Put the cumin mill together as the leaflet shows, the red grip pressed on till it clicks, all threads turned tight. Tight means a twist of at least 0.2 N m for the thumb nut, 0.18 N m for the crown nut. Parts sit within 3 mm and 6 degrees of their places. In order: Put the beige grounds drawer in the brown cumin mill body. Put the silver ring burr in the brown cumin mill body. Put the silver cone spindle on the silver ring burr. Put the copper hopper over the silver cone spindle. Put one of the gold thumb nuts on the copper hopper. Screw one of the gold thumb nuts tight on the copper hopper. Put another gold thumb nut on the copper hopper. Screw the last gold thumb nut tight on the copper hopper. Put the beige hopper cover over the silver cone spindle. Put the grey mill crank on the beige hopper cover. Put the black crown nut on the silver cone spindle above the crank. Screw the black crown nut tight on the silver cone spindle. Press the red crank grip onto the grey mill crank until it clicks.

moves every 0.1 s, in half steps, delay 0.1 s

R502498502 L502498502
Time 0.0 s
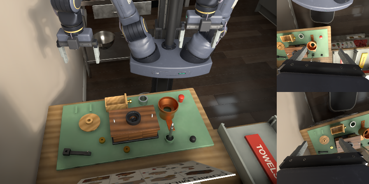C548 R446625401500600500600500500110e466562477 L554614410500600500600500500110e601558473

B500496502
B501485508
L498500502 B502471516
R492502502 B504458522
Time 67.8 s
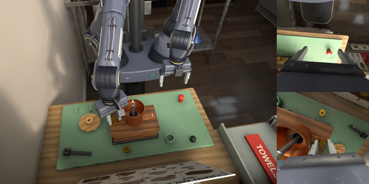C548 R477668363500600500417500444030e481573432 L540669415500600500599500517105e559559472

R500426502
R500410502500498500512e491484526
R500418500500488500500
R502440498500470502500
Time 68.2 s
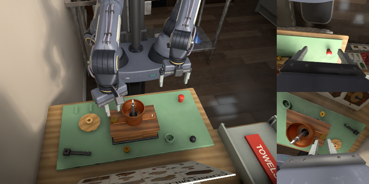C548 R477651363500600500418500442030e478570437 L540669415500600500599500517105e559559472

R503466493500442502500
R506480490500416500500
R508486490500402498500
R506492490500398500500
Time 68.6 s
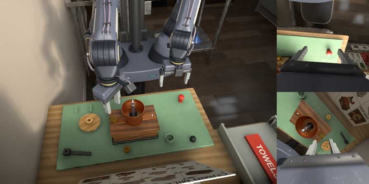C548 R478644361500600500456500410042e473568438 L540669415500600500599500517105e559559472

R506496490500398500500
R508496488500398500500
R508498488500398500500
R508500490500398500500
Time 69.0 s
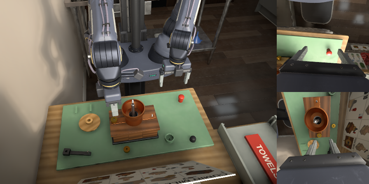C548 R480643358500600500531500405042e467568434 L540669415500600500599500517105e559559472

R506500490500400500500
R506500489500400500500
R508502488500398500500
R508502490500396500500
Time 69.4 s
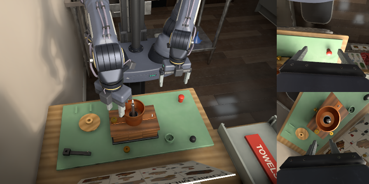C548 R481643355500600500589500454042e462569430 L540668415500600500599500517105e559559472

R508502490500398500500e490510482
R506504490500398500500e492510481
R508506490500398500500
R508504490500400498500
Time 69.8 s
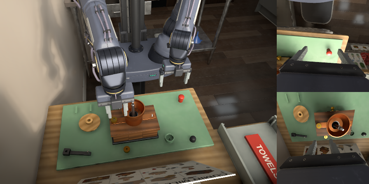C548 R483644353500600500596500529042e459571426 L540668415500600500599500517105e559559472

R506504489500398500500
R506506489500400500500
R508508490500400500500
R508508490500400500500
